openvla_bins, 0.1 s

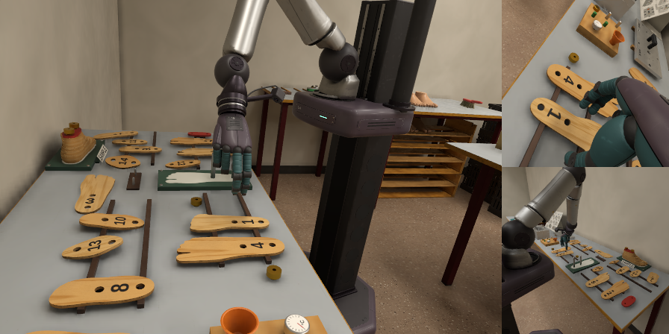R -28 29 720, -8 93 36, 14 37 -92, 59, tips 15 10 125, 24 84 126, 6 84 125, -10 40 66, -22 39 60. Base. Camera 378, 10 -93 -35

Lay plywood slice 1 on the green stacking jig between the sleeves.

128 133 126 128 128 128 156 128 128 128 128 128 128 128 128 128 128 128 128 128 128 128 128 128 128
